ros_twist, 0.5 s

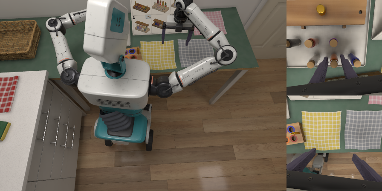R 356 -285 217, 0 0 -100, 0 -100 0, 128. L 493 139 40, 0 -1 -100, 29 -96 1, 42. Base. Camera -346 -195 1002, 40 6 -92, 12 -99 -2

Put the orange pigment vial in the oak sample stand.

right_twist: {linear: {x: 0.000, y: 0.000, z: 0.000}, angular: {x: 0.00, y: 0.00, z: 0.00}}
right_gripper: {position: 0.128}
left_twist: {linear: {x: 0.001, y: 0.000, z: 0.000}, angular: {x: 0.00, y: 0.00, z: 0.00}}
left_gripper: {position: 0.018}
cmd_vel: {linear: {x: 0.000, y: 0.000}, angular: {z: 0.000}}
